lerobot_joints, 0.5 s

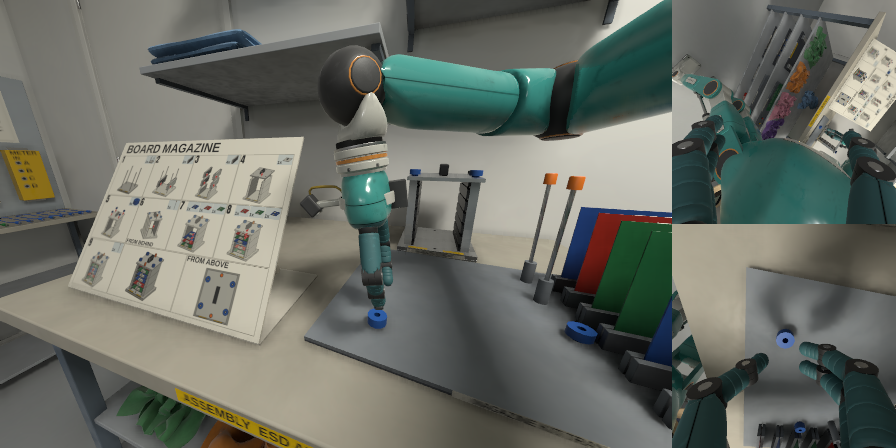R joints 56 77 -47 128 89 -99 121, 315 -294 72, -14 -10 -99, 54 -84 1, 33, tips 0 -26 145, 12 25 146, -12 24 147. L joints -53 30 52 131 -61 87 -59, 94 362 85, 40 -71 -58, 61 -27 75, 126, tips 0 75 145, 12 -74 147, -12 -74 147. Torso joints 480. Base. Head -46 16. Camera 173 -67 231, 67 -69 -28, -72 -70 0
{"right_j1.pos": 55.6, "right_j2.pos": 77.1, "right_j3.pos": -47.0, "right_j4.pos": 128.5, "right_j5.pos": 89.0, "right_j6.pos": -99.0, "right_j7.pos": 120.5, "right_grip.pos": 26, "right_thumb_x.pos": 0.0, "right_thumb_y.pos": -25.6, "right_thumb_z.pos": 145.1, "right_index_x.pos": 11.5, "right_index_y.pos": 24.7, "right_index_z.pos": 146.3, "right_middle_x.pos": -11.5, "right_middle_y.pos": 24.4, "right_middle_z.pos": 146.7, "left_j1.pos": -53.0, "left_j2.pos": 30.4, "left_j3.pos": 51.9, "left_j4.pos": 131.4, "left_j5.pos": -60.9, "left_j6.pos": 86.8, "left_j7.pos": -58.9, "left_grip.pos": 100, "left_thumb_x.pos": 0.0, "left_thumb_y.pos": 75.1, "left_thumb_z.pos": 145.4, "left_index_x.pos": 11.5, "left_index_y.pos": -74.0, "left_index_z.pos": 146.5, "left_middle_x.pos": -11.5, "left_middle_y.pos": -74.1, "left_middle_z.pos": 146.5, "t1.pos": 479.6, "forward.pos": 0.0, "left.pos": 0.0, "turn_left.pos": 0.0, "pan.pos": -45.9, "tilt.pos": 16.1}

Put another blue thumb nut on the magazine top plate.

{"right_j1.pos": 51.6, "right_j2.pos": 74.9, "right_j3.pos": -49.8, "right_j4.pos": 126.2, "right_j5.pos": 83.1, "right_j6.pos": -95.5, "right_j7.pos": 119.3, "right_grip.pos": 26, "right_thumb_x.pos": 0.0, "right_thumb_y.pos": -25.6, "right_thumb_z.pos": 145.2, "right_index_x.pos": 11.5, "right_index_y.pos": 24.7, "right_index_z.pos": 146.1, "right_middle_x.pos": -11.5, "right_middle_y.pos": 24.8, "right_middle_z.pos": 146.4, "left_j1.pos": -53.0, "left_j2.pos": 30.3, "left_j3.pos": 51.9, "left_j4.pos": 131.3, "left_j5.pos": -60.9, "left_j6.pos": 86.8, "left_j7.pos": -58.9, "left_grip.pos": 100, "left_thumb_x.pos": 0.0, "left_thumb_y.pos": 75.1, "left_thumb_z.pos": 145.4, "left_index_x.pos": 11.5, "left_index_y.pos": -74.0, "left_index_z.pos": 146.5, "left_middle_x.pos": -11.5, "left_middle_y.pos": -74.0, "left_middle_z.pos": 146.5, "t1.pos": 479.6, "forward.pos": -0.1, "left.pos": 0.0, "turn_left.pos": 0.0, "pan.pos": -45.9, "tilt.pos": 16.1}
